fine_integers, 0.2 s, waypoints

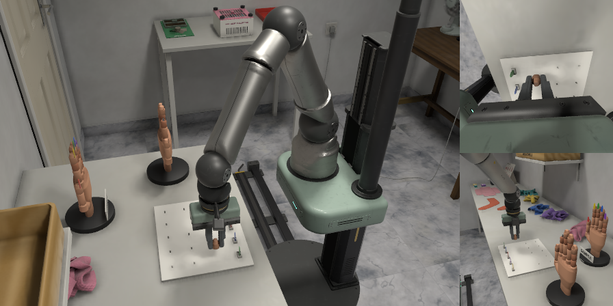R 420 279 66, 0 0 -100, 100 -3 0, 17. Camera 561 989 841, -20 -79 -58, -97 24 0
41960,27913,6600,22494,21921,25,1669

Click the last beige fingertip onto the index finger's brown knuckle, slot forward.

42372,25436,10900,22500,21933,-1,0
